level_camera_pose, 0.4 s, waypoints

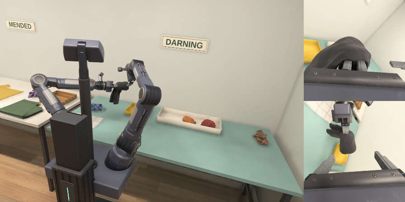R -144 392 1308, -34 57 75, -23 -83 52, 110. L -196 490 1378, 91 11 40, 39 -54 -74, 12. Base. Camera 861, 3 40 92, 100 -8 0
R464598577466557575477417552110 L451623594591511540539446426012 B500500500

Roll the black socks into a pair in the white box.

L453626593590517540541497409012
